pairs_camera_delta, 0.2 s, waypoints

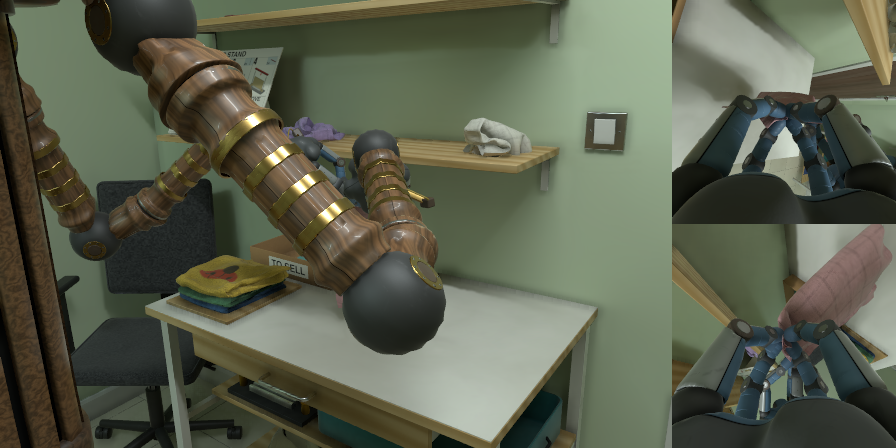R 90 -56 1246, 8 23 97, -95 31 1, 6, tips 0 -13 174, 13 0 174, 1 13 174, -11 -3 173. L 12 -61 1287, 75 55 37, 51 -83 21, 4, tips 0 13 174, 11 4 173, -2 -11 173, -14 0 175. Base. Camera 617, -4 -96 -28

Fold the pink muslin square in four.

R: position x=-10 y=-12 z=+5 rotation rx=-0.5 ry=+1.0 rz=-1.7 grip=-6 thumb thumb_x=+0 thumb_y=+13 thumb_z=-9 index index_x=-23 index_y=+1 index_z=-15 middle middle_x=-1 middle_y=-24 middle_z=-17 ring ring_x=+21 ring_y=+4 ring_z=-14 | L: position x=-10 y=-10 z=+9 rotation rx=+5.5 ry=+1.5 rz=+1.1 grip=-4 thumb thumb_x=+0 thumb_y=-14 thumb_z=-9 index index_x=-21 index_y=-4 index_z=-14 middle middle_x=+2 middle_y=+21 middle_z=-14 ring ring_x=+26 ring_y=+0 ring_z=-17 | base forward=+0 left=+0 turn_left=+0.0
